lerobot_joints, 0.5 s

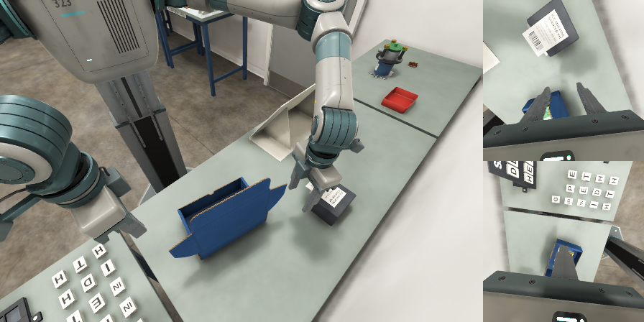R joints 86 32 -83 101 -91 92 -31, 608 -125 310, 0 7 -100, -99 -16 -1, 0. L joints 85 39 -102 81 -89 72 -61, 687 268 171, -1 -7 -100, 98 -22 1, 68. Torso joints 907. Base. Camera 856 -41 723, -53 34 -78, 55 84 -1
{"right_j1.pos": 86.2, "right_j2.pos": 32.5, "right_j3.pos": -83.1, "right_j4.pos": 101.3, "right_j5.pos": -91.1, "right_j6.pos": 91.5, "right_j7.pos": -30.6, "right_grip.pos": 0, "left_j1.pos": 84.8, "left_j2.pos": 38.7, "left_j3.pos": -101.8, "left_j4.pos": 80.7, "left_j5.pos": -88.6, "left_j6.pos": 71.9, "left_j7.pos": -60.9, "left_grip.pos": 53, "t1.pos": 907.0, "forward.pos": 0.0, "left.pos": 0.0, "turn_left.pos": 0.0}

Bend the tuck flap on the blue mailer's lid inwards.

{"right_j1.pos": 88.3, "right_j2.pos": 13.4, "right_j3.pos": -83.2, "right_j4.pos": 85.2, "right_j5.pos": -91.4, "right_j6.pos": 92.4, "right_j7.pos": -27.6, "right_grip.pos": 0, "left_j1.pos": 84.8, "left_j2.pos": 38.8, "left_j3.pos": -101.8, "left_j4.pos": 80.8, "left_j5.pos": -88.6, "left_j6.pos": 71.9, "left_j7.pos": -60.8, "left_grip.pos": 53, "t1.pos": 906.9, "forward.pos": -0.1, "left.pos": 0.0, "turn_left.pos": 0.0}
